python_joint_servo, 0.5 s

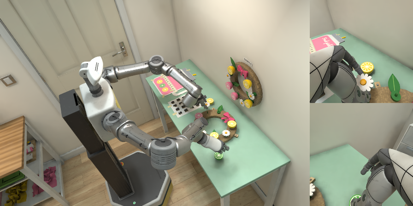R joints 96 93 -115 120 -137 57 -42, 557 -450 121, 37 21 -90, 49 -87 0, 41, tips 12 11 134, 17 90 135, 7 47 80, -11 43 71. L joints 90 9 -85 68 -129 97 -24, 672 -100 91, 44 -16 -88, -35 -94 0, 27, tips 14 -20 134, 17 -77 135, 7 -48 68, -11 -47 60. Torso joints 673. Base. Camera 155 -1114 1301, 13 71 -70, 90 -37 -21
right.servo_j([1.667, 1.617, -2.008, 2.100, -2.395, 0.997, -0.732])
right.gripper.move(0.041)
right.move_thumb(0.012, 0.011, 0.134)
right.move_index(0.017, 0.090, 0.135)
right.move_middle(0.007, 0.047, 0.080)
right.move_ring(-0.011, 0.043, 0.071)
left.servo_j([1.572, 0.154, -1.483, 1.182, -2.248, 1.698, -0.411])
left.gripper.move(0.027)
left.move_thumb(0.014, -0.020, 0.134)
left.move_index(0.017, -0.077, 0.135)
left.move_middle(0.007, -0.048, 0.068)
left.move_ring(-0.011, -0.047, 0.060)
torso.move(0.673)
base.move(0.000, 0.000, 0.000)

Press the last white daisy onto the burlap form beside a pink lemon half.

right.servo_j([1.666, 1.616, -2.007, 2.102, -2.397, 0.998, -0.730])
right.move_index(0.016, 0.090, 0.135)
right.move_ring(-0.011, 0.044, 0.071)
left.servo_j([1.577, 0.088, -1.480, 1.117, -2.252, 1.696, -0.409])
left.gripper.move(0.012)
left.move_thumb(0.015, -0.038, 0.130)
left.move_index(0.019, -0.059, 0.131)
left.move_ring(-0.011, -0.046, 0.061)
